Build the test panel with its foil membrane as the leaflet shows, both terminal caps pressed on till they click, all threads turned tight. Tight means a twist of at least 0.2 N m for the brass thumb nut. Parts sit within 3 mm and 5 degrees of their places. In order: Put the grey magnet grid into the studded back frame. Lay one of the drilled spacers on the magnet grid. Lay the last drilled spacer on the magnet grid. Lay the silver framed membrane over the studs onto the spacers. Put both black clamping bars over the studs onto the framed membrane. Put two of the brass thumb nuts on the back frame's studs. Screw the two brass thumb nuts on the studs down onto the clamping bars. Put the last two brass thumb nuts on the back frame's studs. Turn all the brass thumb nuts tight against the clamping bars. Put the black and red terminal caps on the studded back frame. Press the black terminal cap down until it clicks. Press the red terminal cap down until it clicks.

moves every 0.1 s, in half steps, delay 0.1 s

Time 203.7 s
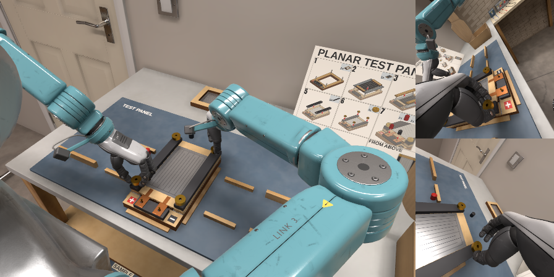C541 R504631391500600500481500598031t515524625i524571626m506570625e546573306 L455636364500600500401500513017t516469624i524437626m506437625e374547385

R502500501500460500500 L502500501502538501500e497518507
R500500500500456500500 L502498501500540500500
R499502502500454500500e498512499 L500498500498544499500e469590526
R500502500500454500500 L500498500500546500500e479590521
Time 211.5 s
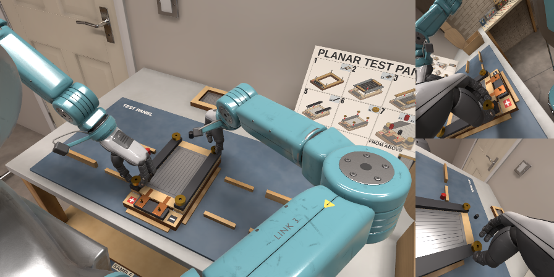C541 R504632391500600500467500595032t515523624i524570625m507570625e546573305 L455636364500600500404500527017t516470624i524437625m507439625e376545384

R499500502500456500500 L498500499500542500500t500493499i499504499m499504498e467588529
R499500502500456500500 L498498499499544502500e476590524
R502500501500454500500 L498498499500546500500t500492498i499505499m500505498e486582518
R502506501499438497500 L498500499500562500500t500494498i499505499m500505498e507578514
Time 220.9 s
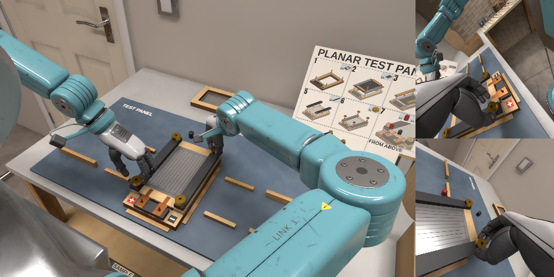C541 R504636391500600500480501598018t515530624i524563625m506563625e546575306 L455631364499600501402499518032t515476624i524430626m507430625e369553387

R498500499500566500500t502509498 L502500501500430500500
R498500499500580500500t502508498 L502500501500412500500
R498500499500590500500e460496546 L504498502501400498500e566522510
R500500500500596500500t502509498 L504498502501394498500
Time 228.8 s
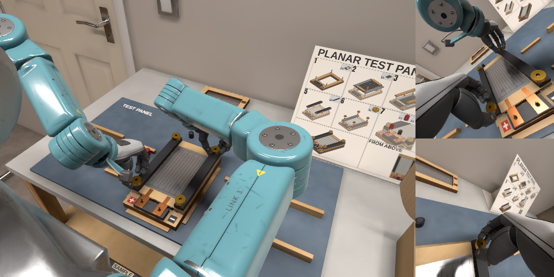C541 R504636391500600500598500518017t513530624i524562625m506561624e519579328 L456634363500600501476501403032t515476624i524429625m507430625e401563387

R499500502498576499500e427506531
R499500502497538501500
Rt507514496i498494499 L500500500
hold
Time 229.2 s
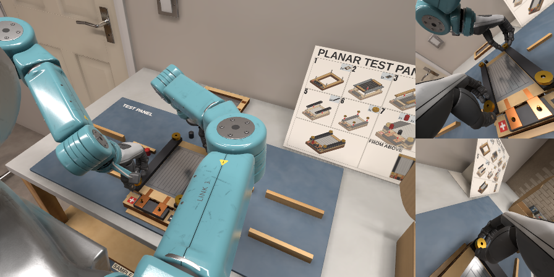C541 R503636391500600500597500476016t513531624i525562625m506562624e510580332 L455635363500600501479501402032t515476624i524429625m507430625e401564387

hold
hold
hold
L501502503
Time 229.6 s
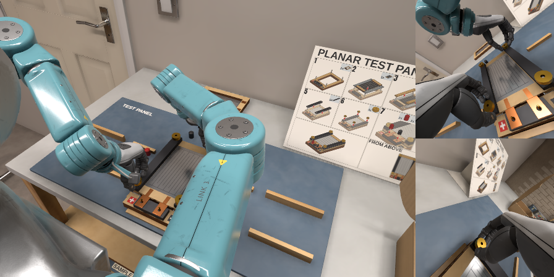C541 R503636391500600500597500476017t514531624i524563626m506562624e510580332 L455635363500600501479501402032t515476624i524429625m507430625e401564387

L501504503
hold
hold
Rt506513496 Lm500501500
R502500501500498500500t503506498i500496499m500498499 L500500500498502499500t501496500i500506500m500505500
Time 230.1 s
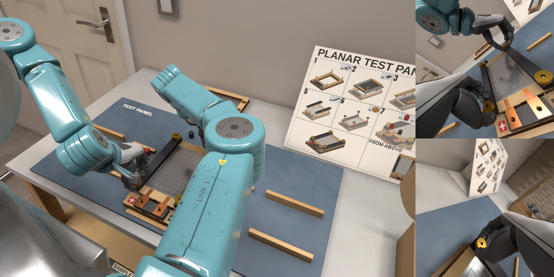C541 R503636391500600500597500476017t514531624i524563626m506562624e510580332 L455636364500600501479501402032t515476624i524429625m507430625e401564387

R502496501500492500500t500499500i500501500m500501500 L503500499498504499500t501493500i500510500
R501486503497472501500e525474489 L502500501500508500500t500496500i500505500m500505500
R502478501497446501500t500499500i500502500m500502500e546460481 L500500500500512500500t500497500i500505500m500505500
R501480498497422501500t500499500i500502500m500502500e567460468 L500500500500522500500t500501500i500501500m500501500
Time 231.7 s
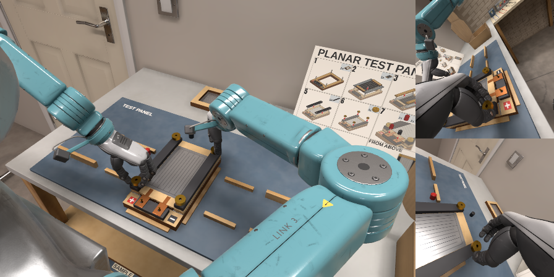C541 R504631391500600500486500599032t515523625i524570626m506570625e546572306 L455636363500600500400500510017t516470624i524439625m506437625e373551387

R502500501500462500500 L502500505500534500500e523472488
R500500500500460500500e502510501 L502500505502536501500
R499502502500458500500 L503500503500540500500e463580529
R499500502500456500500e497508501 L503500503500542500500e465598530
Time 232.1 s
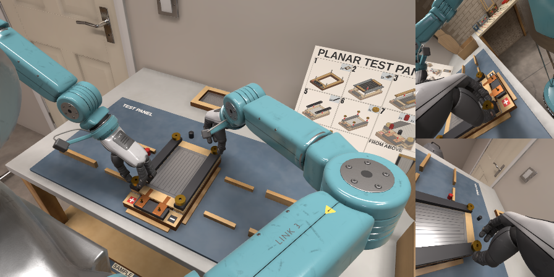C541 R504632391500600500459500591032t515523625i524570626m506570625e547574305 L455636363500600501406499535017t516470624i524439625m506437624e376547385

R499500502500454500500e491524511 L501498503498542499500e477590523
R502504501498442499500 L503500503500556500500e502584516
R502510501498422499500 L502500505500578500500
R499516502500422500500 L502500505499594502500
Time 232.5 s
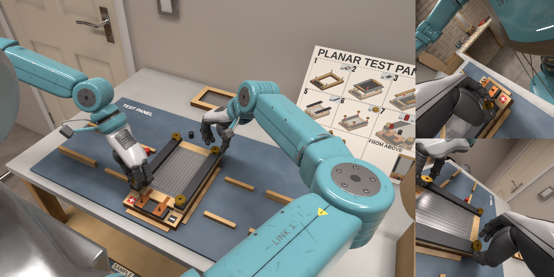C541 R504632391500600499423501563032t515523625i524570626m506570625e543581310 L455636363500600501431499572017t517470624i524439625m506438624e373569391

R499524502502440501500 L503500503499600502500t497488497m500504499
R502522501501464498500 L504500502500600500500e584522498
L504500502500598500500
L504500502500574500500
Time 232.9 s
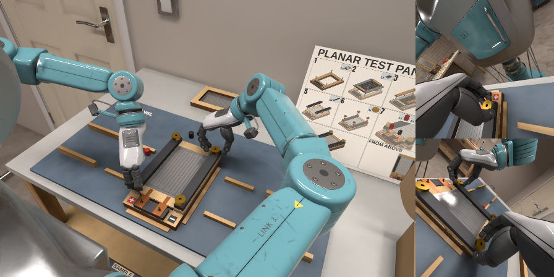C541 R504636391500600500408500538032t515523625i524570626m506570625e537585315 L455636364500600500486500599017t516469624i524439625m506437625e384575391

R500500500500500500500 L504500502499538502500
hold
R500502500
hold
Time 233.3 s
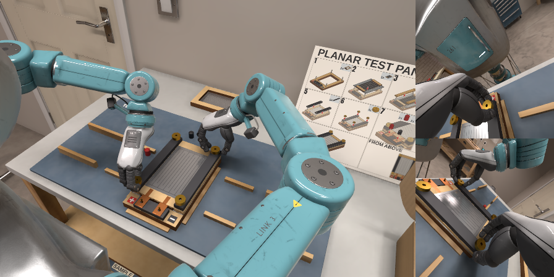C541 R504636391500600500407500538032t515523625i524570626m506570625e537585315 L455636364500600500511500599017t516469624i524439625m506436625e393576390

hold
Rt500502500i500498500m500499500 Lt497490497
R502500501500502500500t500506500i500493500m500495500 L503498499500498500500t499495499i499503499m500503499
R502500501500504500500 L503496499500490500500t501500500i500499500m500499500
R503500499500508500500t500505500i500493500m500495500 L503488499500468500500t500501500e474484504
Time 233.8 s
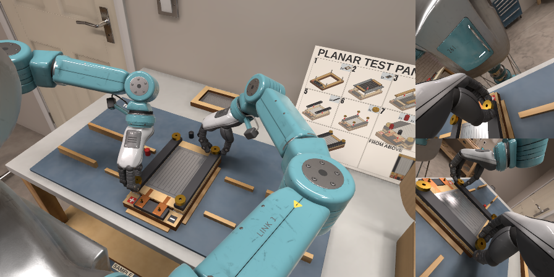C541 R504636391500600500408500539023t515527625i524565626m506566626e537585315 L455636364500600500509500600019t516470624i524438625m506436625e392576390

R501500498500512500500t500505500i500498500m500495500 L503478499500444500500t500501500i500498500m500498500
R501500498500522500500t500505500i500498499m500495500 L500478500500420500500t500502500i500498500m500498500
R500500500500536500500t501503499i499495498m500498499 L499486502500404500500t500503500i500497500m500497500e413472503
R502500501500558500500t502507498i499492498m500496498 L498494499500400500500t500505500i500494500m500496500
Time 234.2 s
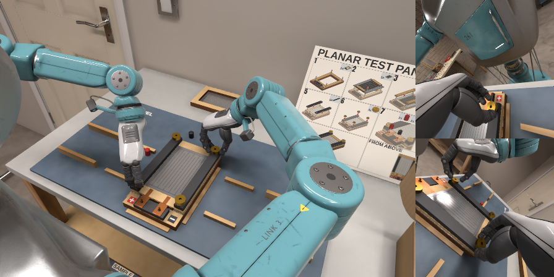C541 R504636391500600500415500553019t514529625i524564626m506564626e541584312 L455632364500600501457499590024t516472624i525435626m506433625e379571391

R503500499500576500500t502511496i499492498m500495497 L501496498500402500500t499504500
R503500499502576501500t502512496e527462468 L501498498498416499500i499497500e456448491
R503500499502566501500t502512497i498492498m499493497 L501498498499430497500m500499500
R502498501500558500500t502511497 L500500500500436500500t500501500e496428480
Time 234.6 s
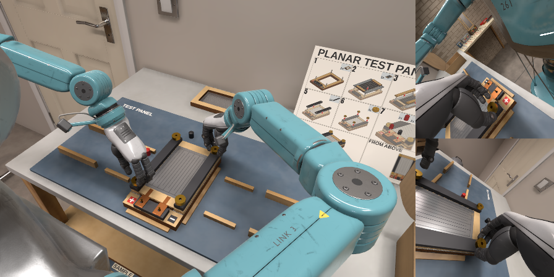C541 R504636391500600500452500588017t515531624i525563626m506563625e546578306 L455632364500600501413499549031t515476624i524430626m506430625e369560389

R502498501500556500500e504488495 L500500500500440500500
R502500501500554500500 L501500498498442499500e502468490
R502500501500552500500 L501500498498444499500
R500500500500552500500 L500500500498444499500
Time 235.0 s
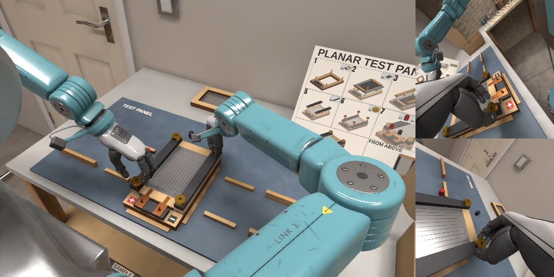C541 R504636391500600500488500599017t515531624i524563626m506562625e546576306 L455632363499600500401499510032t515476624i524430626m507430625e369553387

R500500500500560500500 L502500501500434500500
R500500500500576500500 L504500502500416500500
R503500499500590500500e463498543 L504498502501402498500e559522511
R504500500500598500500 L504498502501396498500
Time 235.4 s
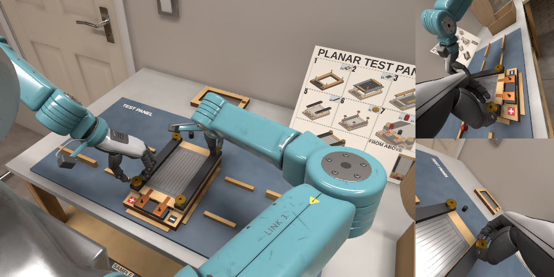C541 R503636391500600500538500592016t512531624i525560626m506564625e541576312 L455632363499600500411499455032t515477624i524430626m507430625e374559389

R506500501500600500500t506511497 L503502499500394500500e606506499
R504500500500600500500t506512497i498497499m500492497 L503506499500398500500
R503500499498598499500t502511497m500494498 L503512499502412501500
R500500500498598499500t500513496i499495498e423512551 L500522500502434501500e576520488
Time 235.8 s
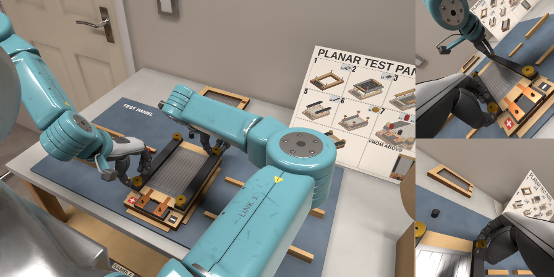C541 R504636391499600500585500553017t517530624i524560626m506563625e532577320 L456632363501600500455500411032t515477624i524430626m506430625e390560389

R500500500499598497500 L500524500502460501500
R498500499499596497500e413502542 L498514499500482500500
R499500497500578500500t500512497
R499500497500542500500
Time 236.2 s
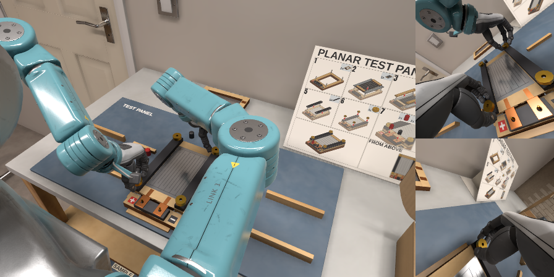C541 R504636391500600500598500481016t516531624i524561625m505564625e512579332 L455636364501600500479500402032t515477624i524430626m507430625e401564387

L501500498
hold
hold
hold
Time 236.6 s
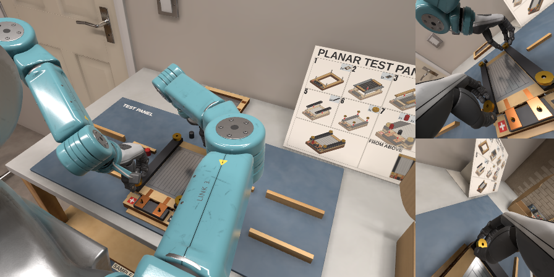C541 R504636391500600500597500475016t516531624i524561625m505564625e510580332 L456636363501600500479500402032t515477624i524430626m507430625e401564387

hold
R499500497t500506498i499497499m500496498 L500500500499502502500t500495500i500506500m500505500
R502496496500492500500t500501500i500499500m500499500e510488498 L502500501499504502500
R502486496500470500500t500499500i500501500m500501500e528464491 L500500500500508500500t500495500i500506500m500505500
R501476498500444500500t499499500i500502500m500502500e551456479 L501500498500512500500t500501500i500506500m500505500
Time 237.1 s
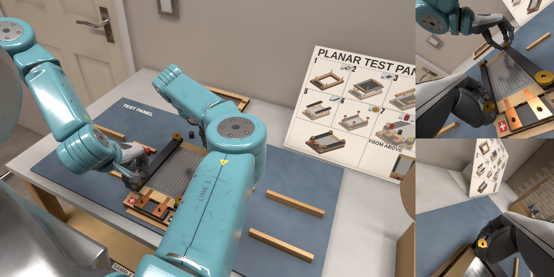C541 R504636390500600499598500480018t517530624i525562626m505564625e513577331 L456636364500600500477500403024t515474625i524435626m506434625e400564387

R501478498500416500500t500498500i500502500m500502500e573460465 L501500498500522500500t500499500i500501500m500501500
R503488499500398500500t500496500i500505500m500504500e584476454 L500502500500536500500t500495499i500502499m500501499
R502494501499390502500t499495500i499507500m500505500 L500502500500562500500t501489497i499504498m500503498
R500496500499388502500t499496500m501504500 L497500501500584500500t501487497i499506498m500505498e411488513
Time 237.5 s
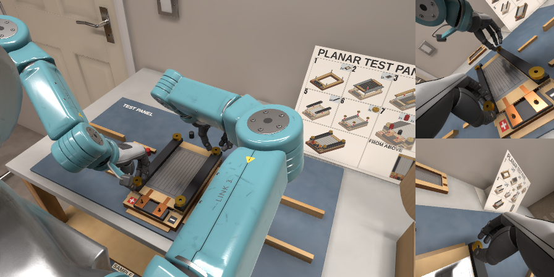C541 R504632390501600500595500531023t516528624i525564626m505567625e524571325 L456636363500600500462500408021t515473625i524437626m506436625e397563388

R500500500499388502500m501502500 L497500501500596500500
R500500500502388501500e569498434 L499500502500598500500t500488497i499507498m500505498e403484501
R500500500502392501500 L500500500500596500500t499489497
R502498501499398502500t500499500e530504467 L499500502498590499500e450464489
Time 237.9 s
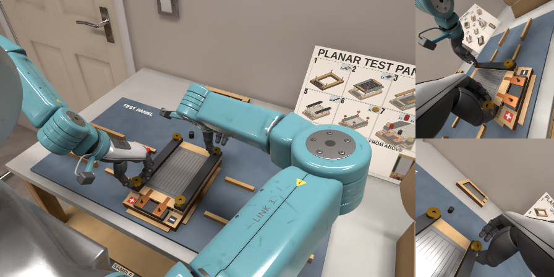C541 R504632390501600500534500594031t515524624i524570626m506570625e543570309 L456636363499600500410500457018t517470624i524438625m507438624e375559389

R501502503499420502500 L499500502498572499500
R503502503501446503500 L499500502498550499500
R502504501502462501500 L499500502500538500500
R502504501500468500500 L500500500500534500500
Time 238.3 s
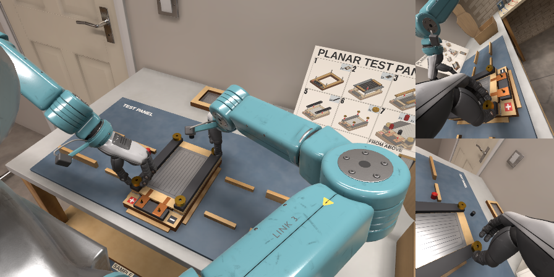C541 R504632390500600500483500598032t515523624i524570626m506570625e546572305 L455636363500600500400500502018t516470624i524438625m507437624e373551387

R502504501500468500500 L500500500500534500500
R500504500500468500500 L501500503500534500500e529462484
R500508500500474500500 L503500503502536501500e497518507
R499510502500480500500 L501500503502538501500
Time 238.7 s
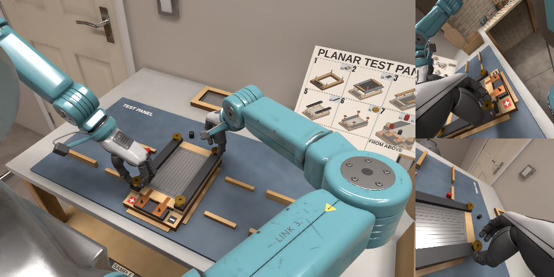C541 R504633390500600500463500593032t515523624i524570626m506570625e547574305 L456636363500600500403500524018t516470624i524438625m507438624e377544384

R498512504500482500500 L499500502500540500500t497489497e465590530
R502514501500484500500e498508504 L499500502500542500500e471592522
R500512500500486500500 L499500502500550500500e487590518
R500504500 L501500503500570500500
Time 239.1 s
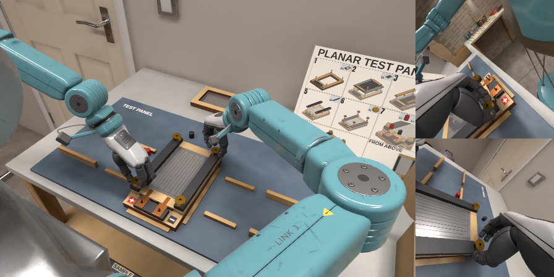C541 R504635390500600500450500586032t515523624i524570626m506570625e546577306 L456636363500600500415500553017t516470624i524438625m507438624e371564390

L500500504500588500500
L500500504500598500500
R502502501 L501500503500600500500
L499500502502600501500e590516494
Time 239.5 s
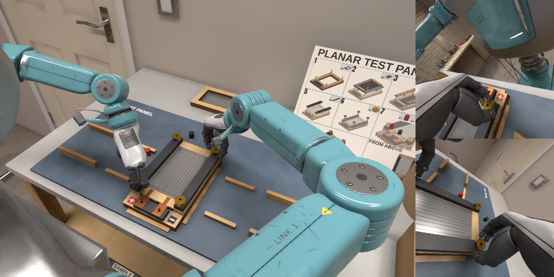C541 R504636390500600500448500585032t515523624i524570626m506570625e546577306 L456636363500600500462500593017t516470624i524437625m507438624e383575391

L501500503502588501500
L501500503501554503500
hold
hold
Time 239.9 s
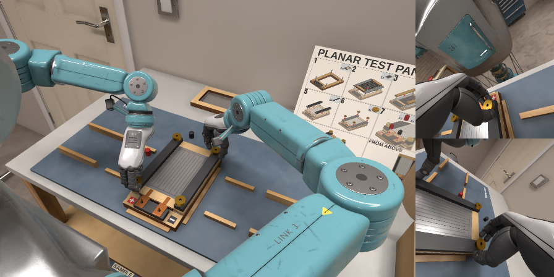C541 R504636390500600500448500585032t515523624i524570626m506570625e546577306 L456636363500600500511500599017t516469624i524437625m507437624e393575390

hold
hold
hold
Rt500504500i500495500m500496500 L499500502500498500500t498494498i499505499m500503499
Rt500505500i500494500m500495500 L501496503500492500500t500499500i500501500m500501500
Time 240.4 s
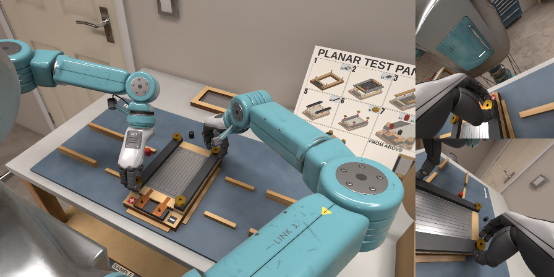C541 R504636390500600500448500585030t515524624i524569626m506570625e546577306 L456636363500600500511500599018t516470624i524437625m507437625e393575390

R501500498500502500500i500494500m500495500 L501486503500470500500t500501500i500499500m500499500
R501500498500508500500t500504500i500494500m500495500 L499478502502446501500t500501500i500499500m500499500e453482507
R500500500500526500500t500504500i500499500m500495500 L497478501502428501500t500502500i499499500m500498500e436474506
R500500500498546499500t500504500m500496500 L497486501500420500500t500503500i500498500m500497500e430478504
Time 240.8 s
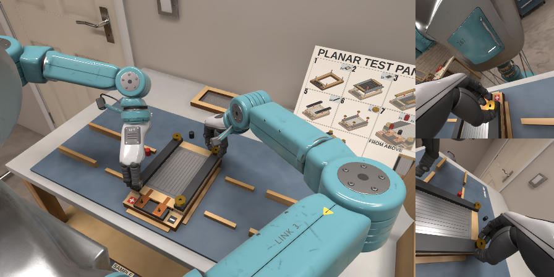C541 R505636390500600500455500589020t515529624i524564626m506563626e547576305 L456632364500600501477499597021t516471624i524435626m507436625e385572391

R499500497500560500500t500504499i499495499m500498499 L498494499500418500500t500505500i500495499m500495500e432480500
R498500499500568500500t501512496i499490497m500495497 L498498499498424499500m500495500
R498500499501572503500t503516494i498488496m499493496 L500498500499450497500t500503500i500497500
R498500499502572501500t504518494i498488496m499492496
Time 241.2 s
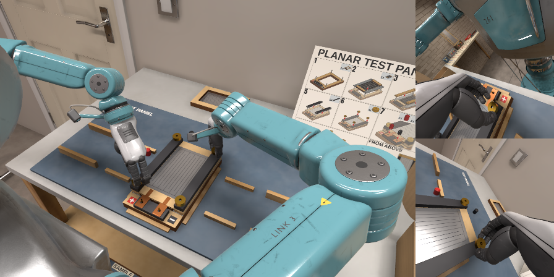C541 R504636390500600500500500600016t513531624i525563626m506562625e545572307 L455632364500600500433500574030t515476624i524430625m507430625e373569391

R500500500500572500500t505520493i497488496m499491496
R502500501500568500500t507520493i497487496m500490496e469496534
R504498500500544500500
Rt509520493i496489496
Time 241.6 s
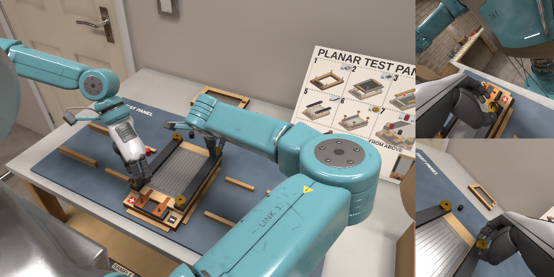C541 R503636390500600500539500592015t511532623i526561625m505563625e541572311 L455632364500600500432500573031t515476624i524430625m507430625e372568391

R506498501498506499500
Rt510520493m500488495
hold
Rt506510497i497494498m500494497
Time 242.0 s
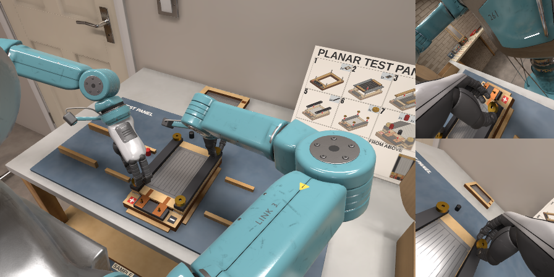C541 R503636390500600500542500591015t511532623i526560625m505563625e540572313 L456632364500600500432500573031t515476624i524430625m507430625e372568391

Rt499500500i501500500m501500500
Rt499499500i500501500m501501500
Rt500499500i500502500m500502500
Rt500499500i499503500m500502500
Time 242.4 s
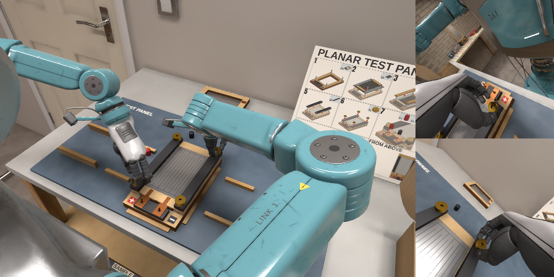C541 R504636390500600500543500590018t511530624i527562626m505564625e540572313 L456632364500600500432500573031t515476624i524430625m507430625e372568391

Rt500498500i500503500m500503500
Rt502493500i500509499m500505500
Rt503493501i498507500m501504500
Rt503496501
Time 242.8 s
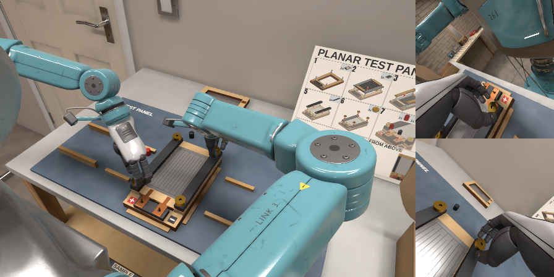C541 R504636390500600500543500590028t512525624i527568625m505569625e540572313 L456632364500600500432500573031t515476624i524430625m507430625e372568391

Ri498501500
Rt501501500
Rt501501500
Rt501500500i499500500
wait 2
Rt500506500i500495500m500495500 L501500498499466502500e489472495
Ri500490500 L502500496500434500500
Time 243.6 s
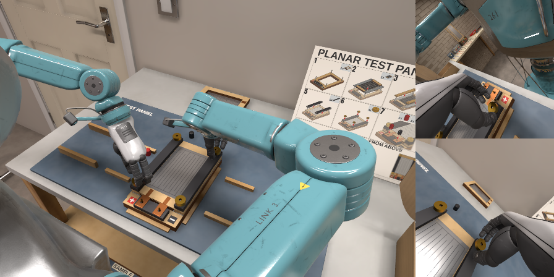C541 R504636390500600500543500590032t515523625i524571625m506570625e540572313 L456632364500600500432500573031t515476624i524430625m507430625e372568391

R501500498500502500500i500493500m500495500 L500498496500428500500e482430486
R500500500500504500500t500505500i500495500m500495500 L499498497500438500500e502424481
R500502500500508500500t500505500i500500499m500495500 L500500500500448500500
R500500500500526500500t501504499i500497499m500499499 L501500498498468499500
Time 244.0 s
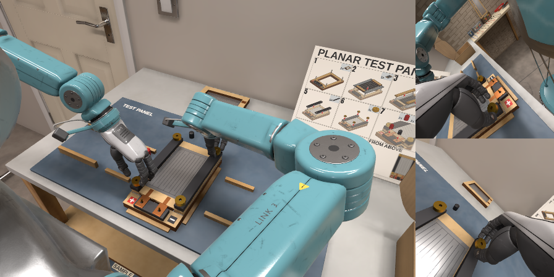C541 R504636390500600500545500589020t515529625i524563626m506563625e540572313 L456632363499600501405499532031t515476624i524430625m507430625e370552387

R500502500500546500500t502513496i499493498m500496498 L499500497498486499500
R499502502500558500500t502517494i498490497m500493496 L499500502
R500500500501562498500
R499500502501566498500t504518494i498491497m499493497e452502538
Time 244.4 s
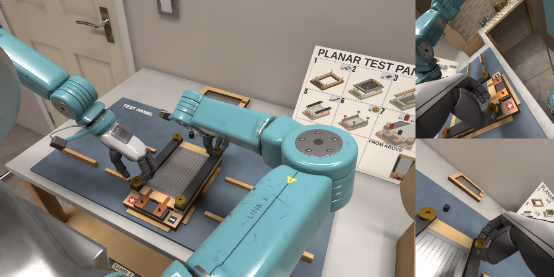C541 R504636390500600500567501574017t513530624i524563625m506562625e535573317 L456632363500600500402500522031t515476624i524430625m507430625e370551386

R499500502500562500500t504516495m499494498
R500500500500540500500i499492498
R500500500t505518494i499491497m500493497
Rt505516495i499491498m500494498
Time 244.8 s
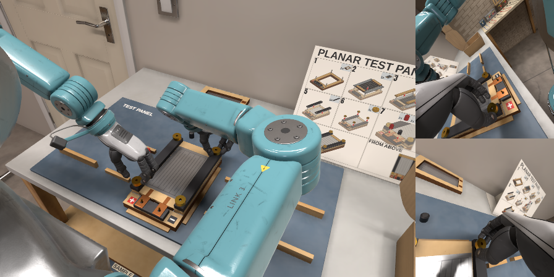C541 R504636390500600500591500541017t513531624i524563625m506562625e527574324 L456632363500600500402500522031t515476624i524430625m507430625e370551386

Rt505518494i498490497m500493497
Rt505520493i498489497m500492497
R500500500500514500500t506521492i498489496m500491496 L500502500500488500500e494512504
R499500502500542500500 L499502497499466502500e486540511
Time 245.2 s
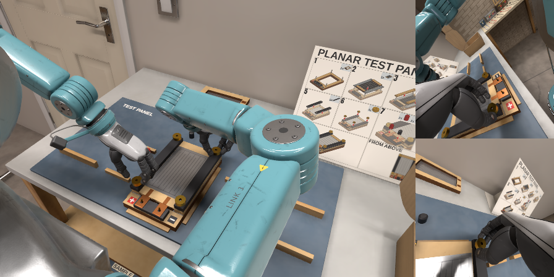C541 R504636390500600500592500540016t513531624i524562625m506562625e527574324 L456632363500600500402500521031t515476624i524430625m507430625e370551386

R499500502500562500500 L500500500500448500500
R499500502498550499500 L501498503501456498500e491540509
R500500500
R500500500500506500500t509522493i497490497 L500500500500494500500
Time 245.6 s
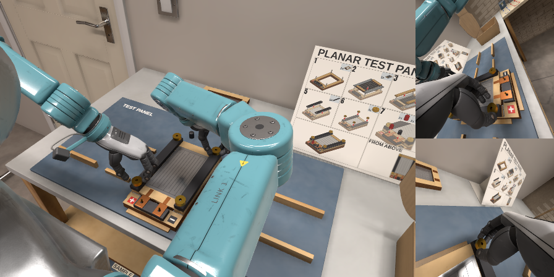C541 R504636390500600499600500508016t512531623i525562625m507562625e519576329 L456632363500600500400500492031t515476624i524430625m507430625e368560389

hold
L500500500
R502500501500512500500 L500502500500496500500
R502500501500546500500 L500506500500482500500
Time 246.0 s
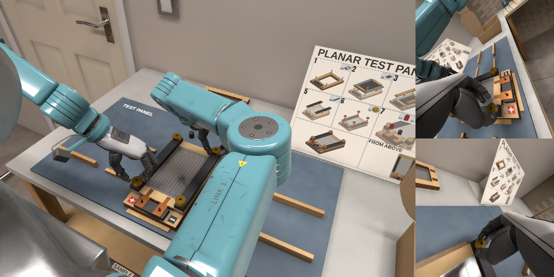C541 R504636390500600500600500505016t513531624i524562625m507562624e518577329 L456632363500600500400500490031t515476624i524430625m507430625e368560389

R501500503500568500500 L500512500500468500500
R500500500500548500500t509522492 L500520500500462500500
R500500500500518500500 L502522501500464500500
L501514498
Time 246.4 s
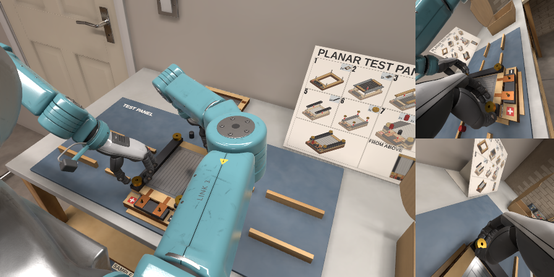C541 R504636390500600500596500473016t516531624i524561625m507563625e511579332 L456635363500600500405500469031t515476624i524430625m507430625e370564390

R499500497
L500502500500498500500
Rt504521492
L500500500500500500500
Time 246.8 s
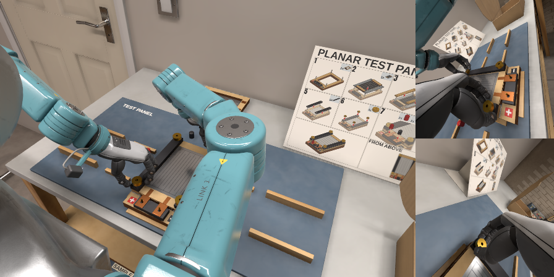C541 R504636390500600500596500473016t518531624i524561625m507563625e510579332 L456636363500600500407500463031t515476624i524430625m507430625e373566390

Lm500499501
Rt502519494i498490497m499491497 Lt500499501i500502500m500500501
Rt501508498i499496499m500496499 Lt500495500i500506500m500506500
R500498500500496500500t500499500i500500499m501500500 L497500501m500505500
